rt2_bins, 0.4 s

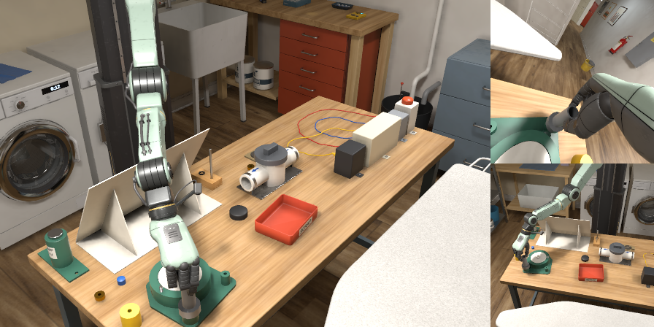R 810 -226 979, 1 -2 -100, 99 -12 1, 14, tips 18 33 149, 22 78 150, 8 54 84, -13 50 75. Base. Camera 1599 -527 1819, -73 43 -53, 51 86 -1

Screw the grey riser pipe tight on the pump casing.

0 128 128 128 128 128 128 209 124 116 129 128 139 130 128 128 128 128 128 128 128 128 128
